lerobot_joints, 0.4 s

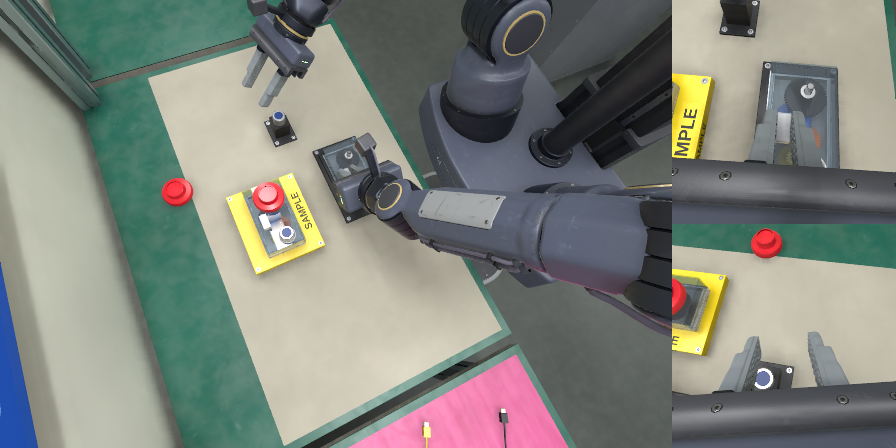R joints 10 17 -19 123 89 16 50, 475 -318 120, 65 16 -74, 24 -97 0, 44. L joints -19 49 9 114 62 15 54, 372 -118 66, 1 -67 -74, -100 0 -1, 13. Torso joints 499. Camera 562 127 687, -19 -24 -95, -91 42 7
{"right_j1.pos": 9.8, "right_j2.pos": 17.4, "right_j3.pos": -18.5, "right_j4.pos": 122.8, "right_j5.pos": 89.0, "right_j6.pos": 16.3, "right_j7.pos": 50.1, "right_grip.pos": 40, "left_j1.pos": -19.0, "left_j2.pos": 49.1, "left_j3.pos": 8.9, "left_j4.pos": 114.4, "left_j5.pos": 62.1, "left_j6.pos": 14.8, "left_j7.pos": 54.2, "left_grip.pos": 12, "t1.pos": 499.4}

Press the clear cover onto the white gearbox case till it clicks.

{"right_j1.pos": 9.7, "right_j2.pos": 17.4, "right_j3.pos": -18.6, "right_j4.pos": 122.6, "right_j5.pos": 88.1, "right_j6.pos": 16.2, "right_j7.pos": 51.2, "right_grip.pos": 40, "left_j1.pos": -16.8, "left_j2.pos": 51.6, "left_j3.pos": 10.9, "left_j4.pos": 114.1, "left_j5.pos": 63.0, "left_j6.pos": 12.2, "left_j7.pos": 51.2, "left_grip.pos": 0, "t1.pos": 497.9}
